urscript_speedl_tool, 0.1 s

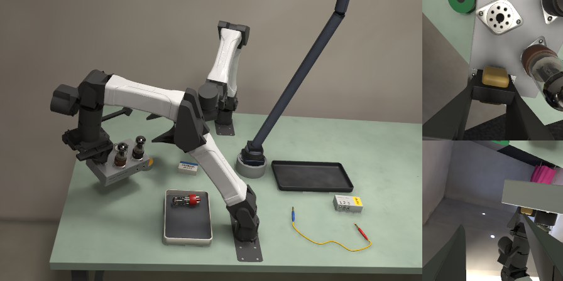R -89 780 1201, -95 18 -26, 31 48 -82, 75. L -220 784 1055, -13 98 13, 68 18 -71, 42. Camera 931, 6 55 83, 99 -11 0

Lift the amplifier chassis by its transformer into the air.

speedl(in_tool([-0.099, 0.026, 0.036, 0.10, -0.49, 0.45]), a=5) # right
rq_move(0) # right
speedl(in_tool([0.010, -0.045, 0.003, 0.04, 0.07, -0.88]), a=5) # left
rq_move(147) # left
